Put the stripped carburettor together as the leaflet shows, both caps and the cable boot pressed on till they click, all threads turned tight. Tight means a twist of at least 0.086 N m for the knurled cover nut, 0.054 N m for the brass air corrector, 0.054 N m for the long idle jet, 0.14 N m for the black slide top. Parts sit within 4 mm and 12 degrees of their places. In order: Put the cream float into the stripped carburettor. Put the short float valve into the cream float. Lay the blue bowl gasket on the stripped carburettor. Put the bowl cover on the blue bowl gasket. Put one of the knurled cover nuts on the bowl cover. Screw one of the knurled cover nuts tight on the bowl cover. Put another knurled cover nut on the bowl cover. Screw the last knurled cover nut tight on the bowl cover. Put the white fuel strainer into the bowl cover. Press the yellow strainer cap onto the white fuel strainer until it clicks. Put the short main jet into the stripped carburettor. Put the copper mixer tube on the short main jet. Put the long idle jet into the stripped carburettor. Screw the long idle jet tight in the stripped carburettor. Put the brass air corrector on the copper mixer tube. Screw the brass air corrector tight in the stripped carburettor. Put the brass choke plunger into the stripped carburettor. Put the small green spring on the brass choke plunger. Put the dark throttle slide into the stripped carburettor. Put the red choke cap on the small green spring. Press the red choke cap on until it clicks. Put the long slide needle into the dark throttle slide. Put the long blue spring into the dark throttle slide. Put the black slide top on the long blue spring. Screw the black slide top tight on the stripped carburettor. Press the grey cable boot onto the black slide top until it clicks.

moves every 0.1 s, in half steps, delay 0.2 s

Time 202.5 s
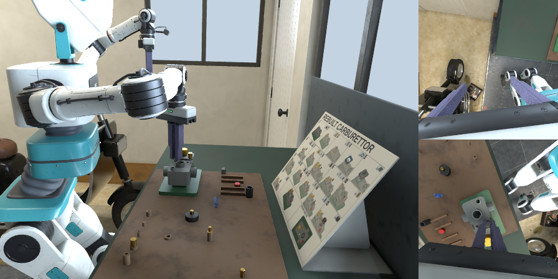C517 R474588483500600500418500557012e466525408 L429537612500600500522500402128e363504624

hold
R500500500500546500500e498488501
R500500500500594500500
R500500500500606500500
R500500500500606500500
R500500500500608500500e497484503
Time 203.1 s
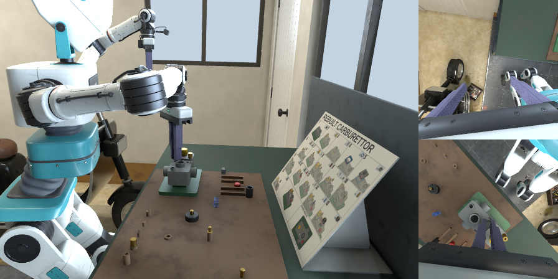C517 R473588483500600500460500592012e465523408 L429537612500600500522500402128e363504624

R500500500500608500500
R500500500500608500500
R500500500500608500500
R500500500500608500500e496482501
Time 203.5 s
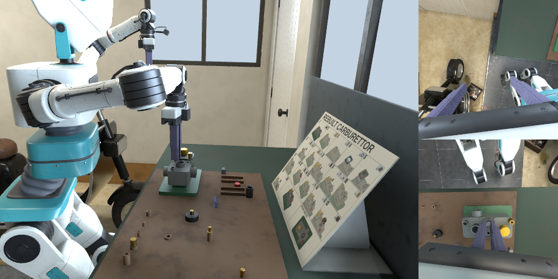C517 R473589483500600500541500591012e465521408 L429537612500600500522500402128e363504624

R500500500500608500500
R500500500500606500500
R500500500500606500500
R500500500500608500500e495484498
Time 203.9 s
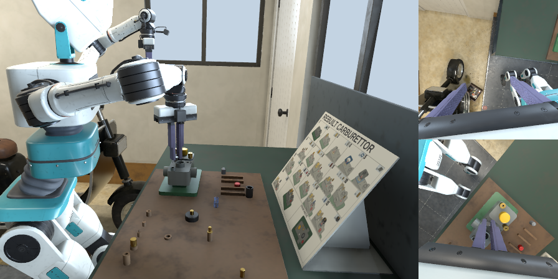C517 R474589483500600500595500531012e464518409 L429537612500600500522500402128e363504624

R500498500502608499500
R500498500500608500500
R500498500500608500500
R500498500500608500500e494480500
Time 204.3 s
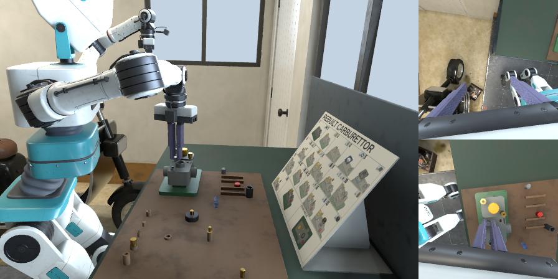C517 R474589483500600500587500451012e463515409 L429537612500600500522500402128e363504624

R500500500500608500500
R500500500500608500500
R500500500500608500500
R500500500500608500500e493478503
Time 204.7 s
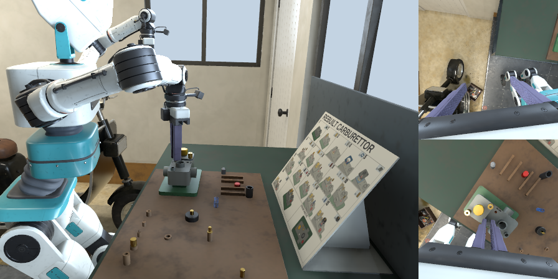C517 R474589483500600500522500403012e462511409 L429537612500600500522500402128e363504624

R500500500500608500500
R500500500500608500500
R500498500500608500500
R500498500500608500500e490474508
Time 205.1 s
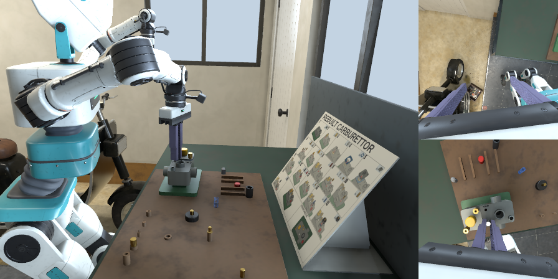C517 R474589483500600500443500418012e461507410 L429537612500600500522500402128e363504624

R500500500498600501510
R500500500500562500506
R500500500500522500500
hold
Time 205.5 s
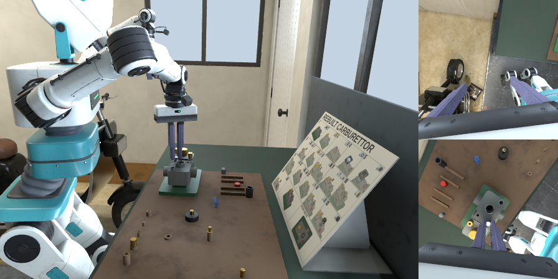C517 R474589483500600500404500472012e459503411 L429537612500600500522500402128e363504624

hold
hold
hold
hold
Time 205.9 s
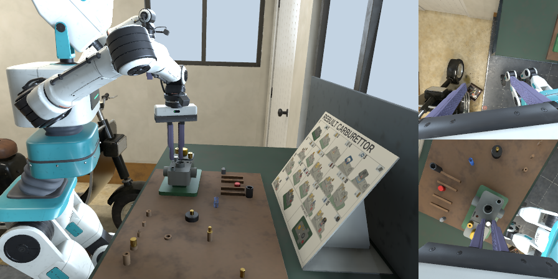C517 R474588483500600500404500473018e459503412 L429537612500600500522500402128e363504624

hold
R500490500
R500478496500498500506
R496474474500486500500
R491478450500474500500
R489490433500468500500
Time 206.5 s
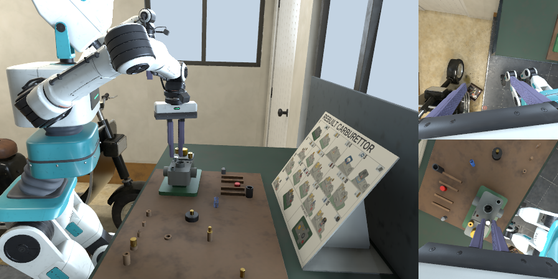C517 R473585481500600500405500469018e458502408 L429537612500600500522500402128e363504624

R488500425500464500500
R487508422498464501500
R487512422498464501500
R487516422498464501500
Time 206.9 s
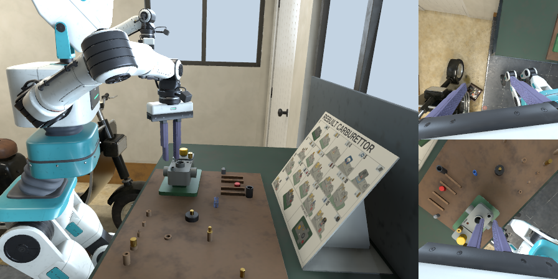C517 R471584465500600500417501445024e451507392 L429537612500600500522500402128e363504624

R487516423498464501500
R487516423500464500500
R487518423500464500500e441542442
R487518423498464501500
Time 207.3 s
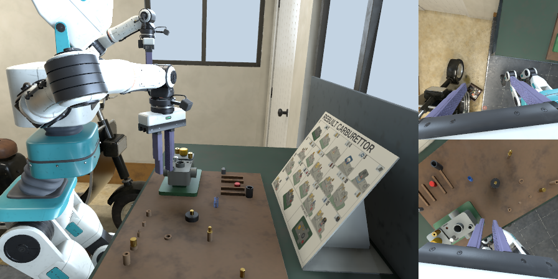C517 R468587447500600501435501424024e440517377 L429537612500600500522500402128e363504624

R488518425498464501500
R487520423498464501500
R487520423497464499500
R485520424497462499500
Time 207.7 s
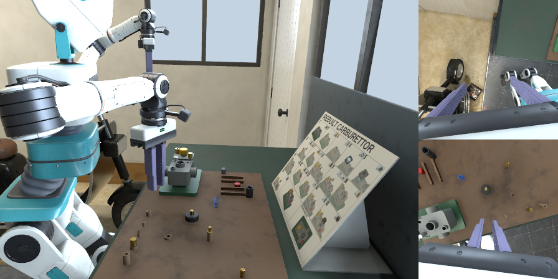C517 R465592430500600501459501409024e425529366 L429537612500600500522500402128e363504624

R488520425498462501500
R488520425498464501500
R488522425498464501500
R488522425498464501500
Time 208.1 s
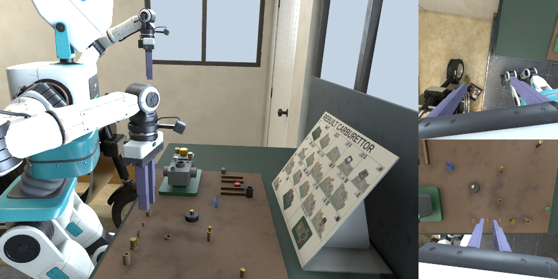C517 R462596413500600501486501401024e409542361 L429537612500600500522500402128e363504624

R488520430500466500500
R492514445499474498500e452514499
R495510461497482499500
R496506480498490501500
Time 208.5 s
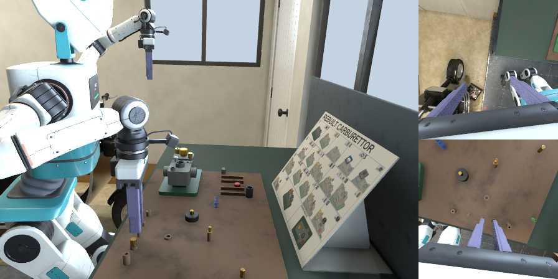C517 R459601398500600501511501401024e396550360 L429537612500600500522500402128e363504624

hold
R500500500
hold
hold
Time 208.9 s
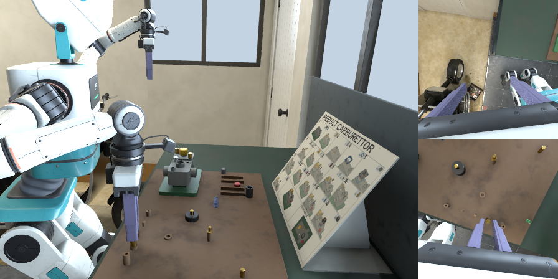C517 R459601396500600501515501401024e394550360 L429537612500600500522500402128e363504624

hold
R500510500
R500520500
R500522500
R501518502
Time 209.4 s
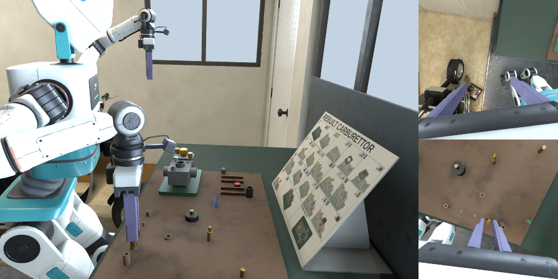C517 R459603396500600500515500401024e394550360 L429537612500600500522500402128e363504624

R500510500
hold
R500500500
R500500500500500500495
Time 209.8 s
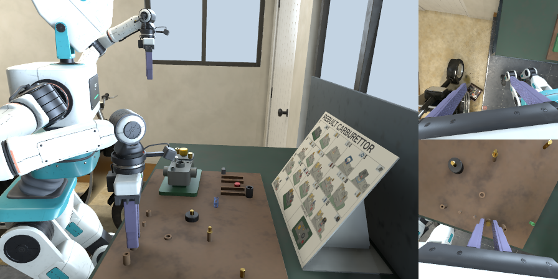C517 R459606396500600500515500401024e393550360 L429537612500600500522500402128e363504624

hold
hold
R500500500500500500495
hold
R500500500500500500496
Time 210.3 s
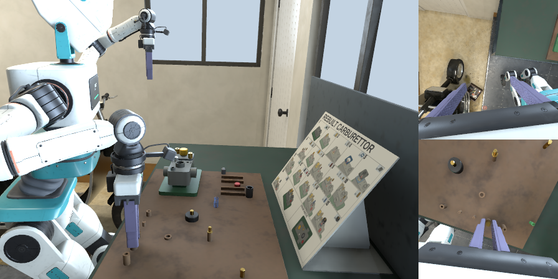C517 R459606396500600500515500401014e393550360 L429537612500600500522500402128e363504624

hold
R500500500500500500496
R500500500500500500505
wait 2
R502480506500492500500
R506460515500484500500
R509458535500476500500
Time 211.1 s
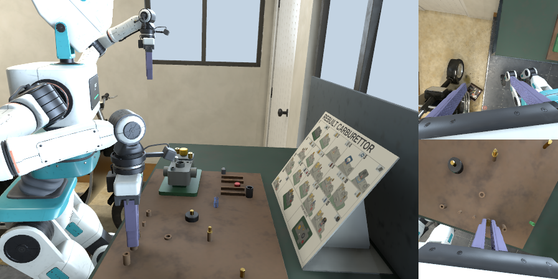C517 R459604396500600500518500402013e394549360 L429537612500600500522500402128e363504624

R513462551500468500500
R516466558500464500500
R518470562500464500500
R518474564500464500500
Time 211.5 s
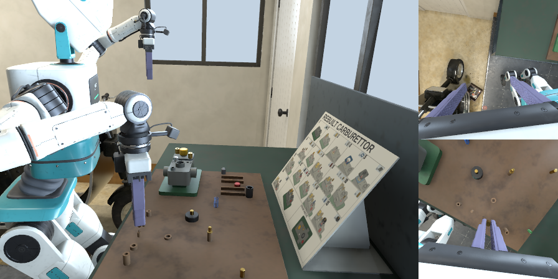C517 R462596406500600500540500408013e405544360 L429537612500600500522500402128e363504624

R518478564502462499500
R517478564502462499500
R517478566502464499500
R519482566501464502500e562454527
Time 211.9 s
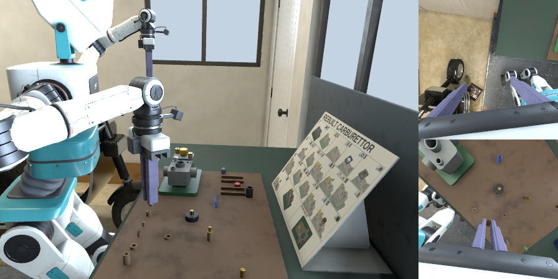C517 R466590420500600500564499423013e419535363 L429537612500600500522500402128e363504624

R519482566501464502500e559450531
R519482566502464499500
R517484566502464499500
R519484566502464499500
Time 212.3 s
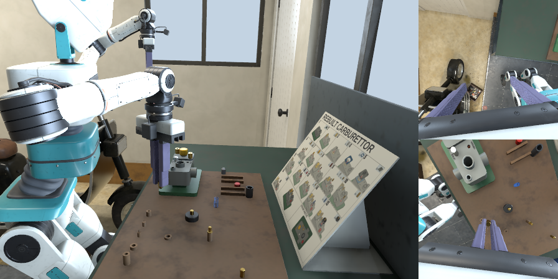C517 R470586435500600500583500444013e433525370 L429537612500600500522500402128e363504624

R519486566502464499500
R517486566502464499500
R517488566500464500500
R520488567500462500500
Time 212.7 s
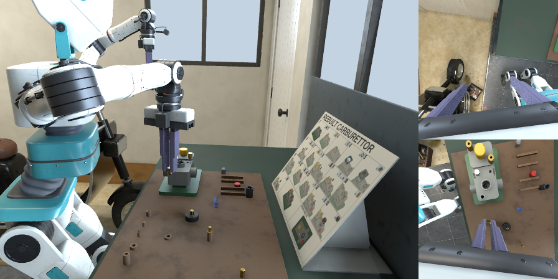C517 R474583450500600500595500470013e445518381 L429537612500600500522500402128e363504624

R520490567502462499500e539476556
R518492568502464499500
R519494566501464497500
R520500567502464499500
